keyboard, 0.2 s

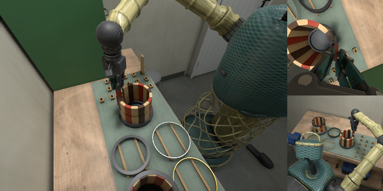R -112 451 451, -1 100 1, -93 -1 38, 13. Base. Camera 653, 1 76 65, 100 -1 0

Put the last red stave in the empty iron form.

> d5 f4 w1 x6
